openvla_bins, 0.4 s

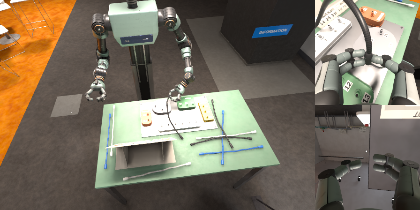R -380 -24 1038, 2 84 -55, 100 0 4, 23, tips 0 -21 129, 12 19 131, -12 19 131. L 113 -43 1416, -61 76 23, -56 -62 55, 11, tips 0 16 129, 12 -12 131, -12 -12 131. Base. Camera 1188, -4 -62 -78

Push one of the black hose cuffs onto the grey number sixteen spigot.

128 128 128 128 128 128 46 128 128 128 128 128 128 128 128 128 61 139 117 105 92 126 0 128 128 128 128 128 128 128 128 128 128 128 128
